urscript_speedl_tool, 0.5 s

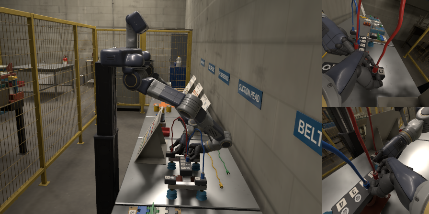R 147 608 1349, -67 69 -27, -39 -2 92, 17, tips 20 24 107, 17 69 107, 6 43 69, -10 42 60, -21 40 54. L 72 614 1445, -74 64 -19, -22 3 97, 17, tips 20 -24 107, 17 -69 107, 7 -43 68, -10 -42 60, -22 -40 54. Base. Camera 1569, 1 23 97, 100 -2 0

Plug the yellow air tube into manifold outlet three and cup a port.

speedl(in_tool([0.012, 0.000, -0.059, 0.00, 0.00, 0.00]), a=5) # right
rq_move(208) # right
set_thumb([-0.002, -0.001, 0.001]) # right
set_index([0.000, 0.000, 0.002]) # right
set_middle([0.000, -0.001, 0.010]) # right
set_ring([0.000, -0.003, 0.010]) # right
set_little([0.000, -0.001, 0.002]) # right
speedl(in_tool([0.014, 0.000, -0.061, 0.00, 0.00, 0.00]), a=5) # left
rq_move(210) # left
set_thumb([-0.003, 0.000, -0.001]) # left
set_index([0.000, 0.000, 0.000]) # left
set_middle([0.000, 0.001, 0.010]) # left
set_ring([0.000, 0.004, 0.009]) # left
set_little([0.003, 0.001, 0.009]) # left
set_base([0.000, 0.000, 0.000])
